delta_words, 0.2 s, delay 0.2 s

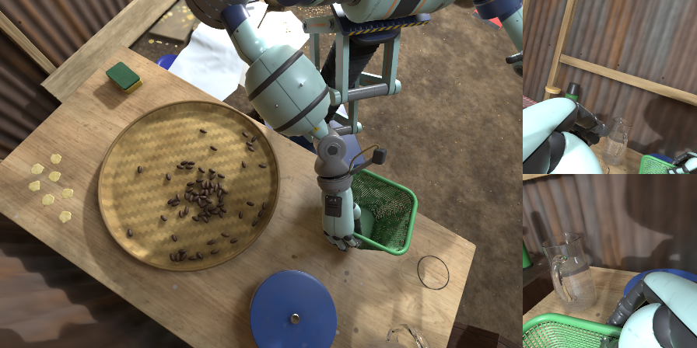R 248 559 53, 62 75 -23, -34 -1 -94, 0, tips 15 47 123, 19 59 125, 4 59 123, -12 56 120. L 569 385 344, -77 54 -33, -20 27 94, 96, tips 15 12 123, 21 -106 124, 4 -106 125, -13 -107 122. Camera 737, 6 95 31, 100 -7 0

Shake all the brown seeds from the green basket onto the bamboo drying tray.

R right 24 down 49 away 3 ccw 4t496529482i500473486m500499500r500495498 L right 0 tipaway 0
